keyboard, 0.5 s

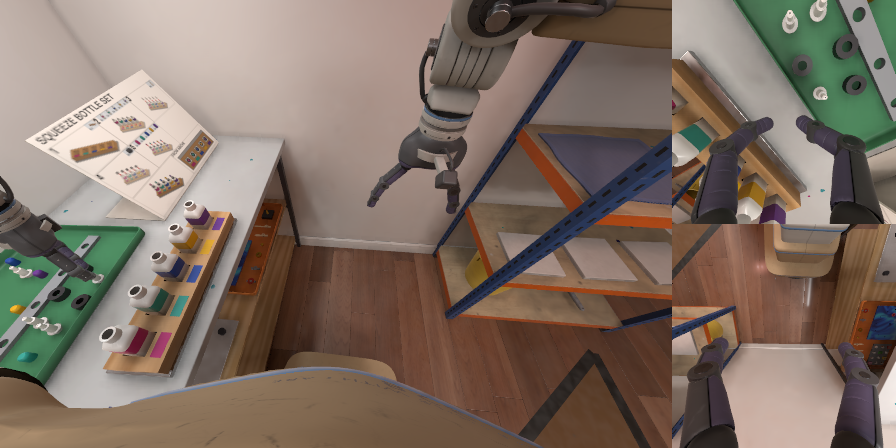R 142 309 288, 0 100 0, -99 0 11, 126, tips 0 -74 146, 0 74 147. L -530 432 214, 1 100 -8, -82 5 57, 26, tips 0 22 145, 0 -20 145. Base. Camera 1376, 0 79 61, 100 0 0

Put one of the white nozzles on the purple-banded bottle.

L> a52 f30 w18 i4 e10 l1 x1 thumb 0 -3 1 index 0 1 1
